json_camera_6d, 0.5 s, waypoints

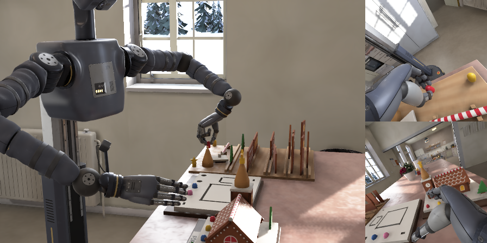R -45 185 1281, 58 27 77, 81 -9 -58, 96, tips 15 -12 123, 21 106 124, 4 106 125, -13 107 122, -28 104 102. L 110 87 2000, 3 98 22, 99 0 -12, 10, tips 15 -34 123, 24 -59 125, 6 -58 125, -10 -40 63, -21 -40 56. Base. Camera 1480, -2 -98 -22
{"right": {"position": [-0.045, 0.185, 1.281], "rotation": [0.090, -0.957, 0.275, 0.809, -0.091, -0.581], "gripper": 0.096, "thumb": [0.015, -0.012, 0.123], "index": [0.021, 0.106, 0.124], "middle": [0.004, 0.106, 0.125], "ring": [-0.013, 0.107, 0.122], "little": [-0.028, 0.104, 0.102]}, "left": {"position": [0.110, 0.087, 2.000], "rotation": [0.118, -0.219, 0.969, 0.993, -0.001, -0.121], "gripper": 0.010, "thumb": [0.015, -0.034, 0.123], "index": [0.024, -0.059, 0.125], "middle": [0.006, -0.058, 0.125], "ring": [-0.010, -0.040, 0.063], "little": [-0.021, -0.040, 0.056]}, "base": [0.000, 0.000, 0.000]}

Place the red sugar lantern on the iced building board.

{"right": {"position": [-0.045, 0.185, 1.280], "rotation": [0.089, -0.957, 0.275, 0.809, -0.092, -0.581], "gripper": 0.096, "thumb": [0.015, -0.012, 0.123], "index": [0.021, 0.106, 0.124], "middle": [0.004, 0.106, 0.125], "ring": [-0.013, 0.107, 0.122], "little": [-0.028, 0.104, 0.102]}, "left": {"position": [0.072, 0.073, 1.905], "rotation": [0.073, -0.178, 0.981, 0.994, -0.063, -0.085], "gripper": 0.000, "thumb": [0.017, -0.046, 0.119], "index": [0.023, -0.053, 0.123], "middle": [0.006, -0.052, 0.122], "ring": [-0.010, -0.041, 0.058], "little": [-0.021, -0.041, 0.053]}, "base": [0.000, 0.000, 0.000]}
